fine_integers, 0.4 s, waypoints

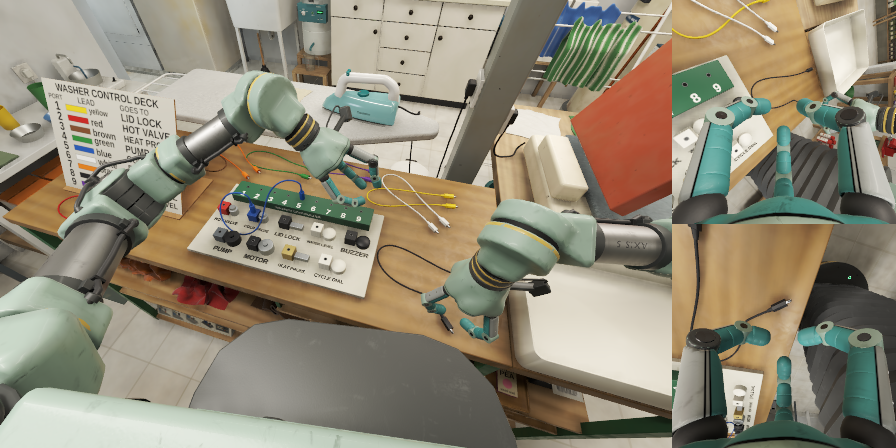R 316 -187 911, 0 0 -100, -89 45 0, 34, tips 0 -25 133, 21 13 133, -22 13 132. L 502 -3 1029, 0 -70 -71, 0 -71 70, 34, tips 0 25 146, 22 -13 146, -21 -13 146. Base. Camera 102 8 1408, 62 7 -78, 12 -99 0
31569,-18675,91056,-16394,26769,66,3408,0,-2486,13260,2140,1271,13268,-2191,1279,13242,50156,-258,102850,23610,-42,3,3420,0,2513,14647,2199,-1283,14629,-2106,-1293,14599,0,0,0

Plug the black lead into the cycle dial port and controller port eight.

31169,-20694,84835,-15314,27449,52,3250,0,-2383,13264,2092,1226,13273,-1991,1179,13242,50146,-1012,102800,23609,-43,7,3421,0,2518,14646,2209,-1282,14625,-2112,-1300,14594,-3,-2,1
